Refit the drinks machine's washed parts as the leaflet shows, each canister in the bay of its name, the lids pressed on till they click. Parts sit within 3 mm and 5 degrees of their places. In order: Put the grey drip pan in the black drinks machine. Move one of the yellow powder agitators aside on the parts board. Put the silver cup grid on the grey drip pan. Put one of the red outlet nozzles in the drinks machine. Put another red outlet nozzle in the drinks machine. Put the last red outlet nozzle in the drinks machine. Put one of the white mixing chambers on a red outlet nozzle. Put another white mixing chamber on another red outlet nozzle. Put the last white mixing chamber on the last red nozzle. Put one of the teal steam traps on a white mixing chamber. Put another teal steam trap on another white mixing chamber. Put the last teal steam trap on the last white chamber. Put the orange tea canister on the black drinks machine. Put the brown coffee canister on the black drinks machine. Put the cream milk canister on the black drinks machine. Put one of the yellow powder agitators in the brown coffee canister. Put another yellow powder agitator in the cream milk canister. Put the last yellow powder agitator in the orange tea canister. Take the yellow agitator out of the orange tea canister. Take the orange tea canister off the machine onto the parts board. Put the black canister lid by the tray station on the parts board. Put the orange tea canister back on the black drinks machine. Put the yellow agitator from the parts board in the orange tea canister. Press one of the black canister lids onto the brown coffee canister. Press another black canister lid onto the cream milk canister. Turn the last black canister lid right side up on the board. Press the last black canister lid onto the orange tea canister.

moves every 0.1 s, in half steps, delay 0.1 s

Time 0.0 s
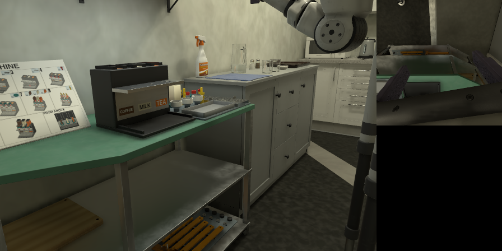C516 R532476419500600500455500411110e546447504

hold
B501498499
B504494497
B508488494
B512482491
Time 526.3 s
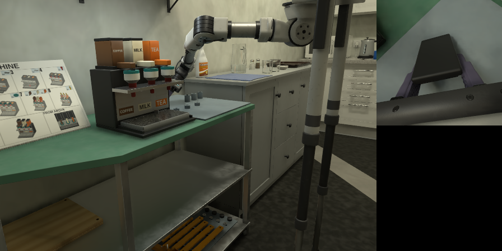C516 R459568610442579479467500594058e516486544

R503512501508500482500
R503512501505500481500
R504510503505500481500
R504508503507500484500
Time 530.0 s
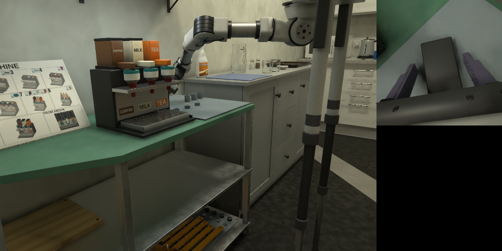C516 R454569608439576479468500595080e516485543

hold
hold
R500500500500500500460
R500500500500500500490
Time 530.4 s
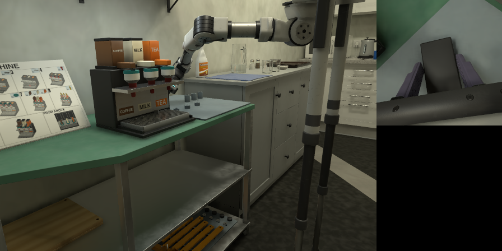C516 R454569608439576479468500595057e516485543

R500500500500500500490
R500500500500500500490
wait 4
R500488500
R501474497
R502444492500508500500
R506418485500518500500
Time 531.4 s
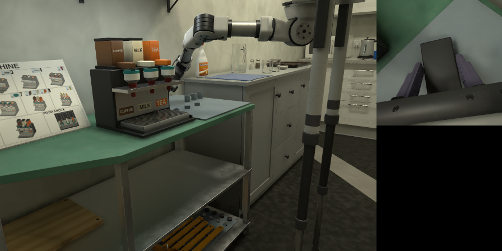C516 R454565607439576480468500595057e516484543

R510400476500526500500
R513396470500532500500
R512394468500536500500
R514394467499536498500e531448405
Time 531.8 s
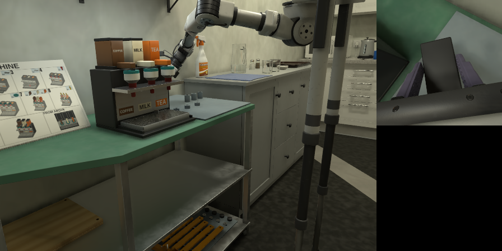C516 R457542601435576494491500600057e520466525

R515392469501536497500e531480396
R514392467502538499500e535490395
R514392464501538502500e539494402
R515394462501536502500e541502409
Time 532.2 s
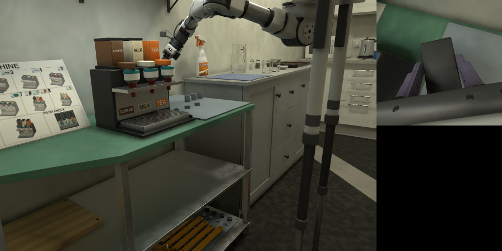C516 R460519594437576512518500598057e527462504

R514396455500534500500
R510398448500532500500
R508400445500530500500
R506406442502528499500
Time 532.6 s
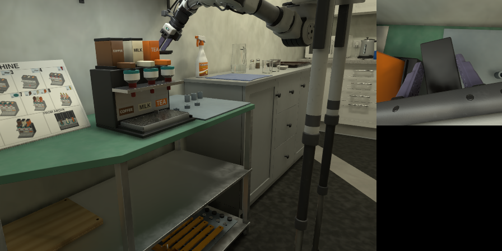C516 R463498584441576526541501591057e537459488

R501418428502528499500
R493434414500526500500
R484458401500520500500
R476482399500516500500
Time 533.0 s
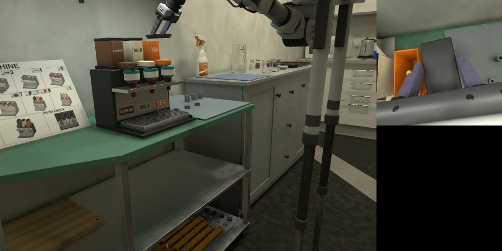C516 R463484567447576536556500583057e546462476

R474502413500512500500
R479512434
R488510463500502500500
hold
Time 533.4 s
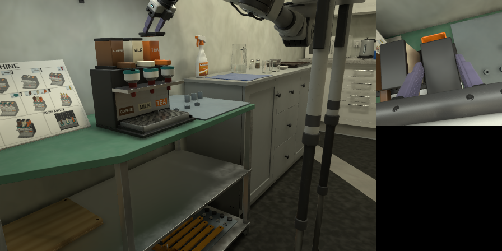C516 R459485552449576539561500579057e550469470

hold
hold
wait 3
R499500503
hold
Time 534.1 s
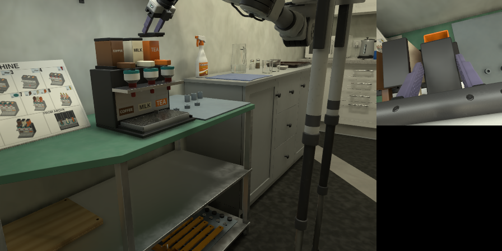C516 R459485552449576539561500579057e550469470

hold
hold
R476502518498500501500
R455506534
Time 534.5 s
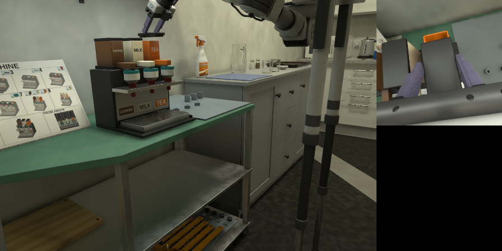C516 R458485553449576539561500579057e548468471

R462512530
R485516511
R500518500
R502518499
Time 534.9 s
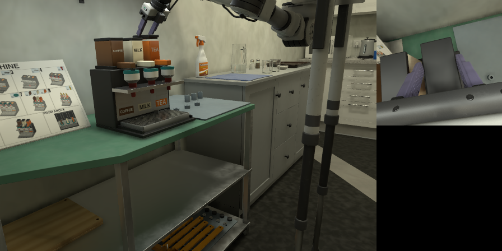C516 R452488557449577539561501579057e544469475

R501512502500502500500
hold
R502500499
hold
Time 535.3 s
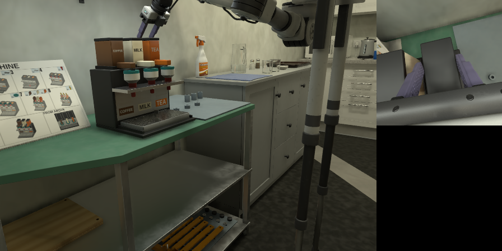C516 R452490557449577539562501579057e544470475

R500502500
R500516500
R500528500
R500532500
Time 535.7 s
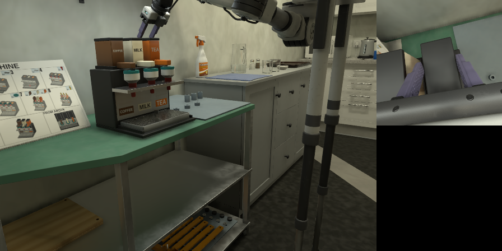C516 R452490557447575540562501579057e545471474

R500528500
R500508500
R500490500
R500486500
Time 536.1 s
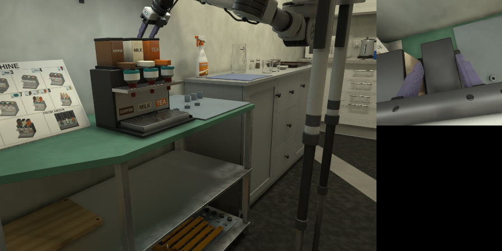C516 R452490557448576539562501579057e545470474

hold
hold
hold
R500504500
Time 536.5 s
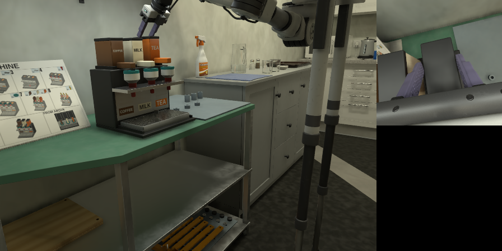C516 R452489557449576539561501579057e544469475

R500510500500500500511
R502510499
hold
hold
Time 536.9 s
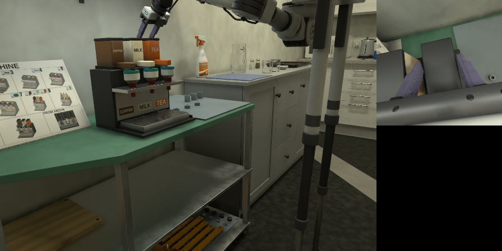C516 R452490557448576539561501579066e544470474

hold
hold
R498476501
R504456500
R535460497499504498500
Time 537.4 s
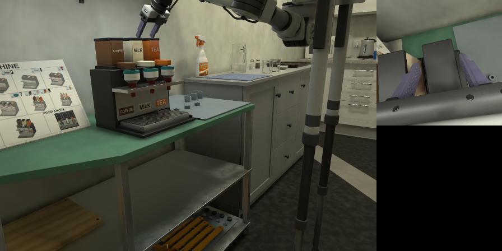C516 R452487557449576539561501579068e544469475

R569482491499508498522
R588504490499510498500
R595520490499510498500
R600530494499510498500
